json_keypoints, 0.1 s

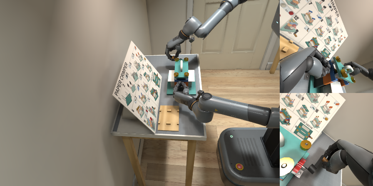R 559 -262 894, 0 1 -100, 100 -6 0, 11, tips 17 36 122, 25 64 124, 6 61 124, -14 43 56. L 525 -21 887, -6 -100 0, -98 5 18, 0, tips 16 -41 123, 24 -52 125, 6 -51 125, -13 -41 61. Base. Camera 566 772 1609, 17 -70 -69, -99 -10 -14
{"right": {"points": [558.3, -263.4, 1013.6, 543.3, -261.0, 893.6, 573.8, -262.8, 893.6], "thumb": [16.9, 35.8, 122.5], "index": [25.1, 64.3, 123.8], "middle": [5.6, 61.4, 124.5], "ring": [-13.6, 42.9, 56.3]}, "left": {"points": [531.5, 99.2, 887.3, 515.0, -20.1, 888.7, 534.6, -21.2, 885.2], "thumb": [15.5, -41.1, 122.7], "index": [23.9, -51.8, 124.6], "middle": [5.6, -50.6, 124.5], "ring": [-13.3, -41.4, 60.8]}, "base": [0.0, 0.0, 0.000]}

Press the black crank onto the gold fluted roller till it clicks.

{"right": {"points": [558.5, -263.5, 1013.4, 549.8, -261.5, 893.3, 569.8, -262.4, 893.6], "thumb": [18.3, 55.8, 114.5], "index": [24.2, 55.3, 121.7], "middle": [5.6, 47.9, 118.4], "ring": [-13.5, 43.0, 56.3]}, "left": {"points": [531.6, 99.3, 887.3, 515.0, -20.0, 888.7, 534.7, -21.1, 885.2], "thumb": [15.5, -43.6, 122.4], "index": [23.9, -49.7, 124.0], "middle": [5.6, -48.7, 124.3], "ring": [-13.4, -41.4, 60.7]}}
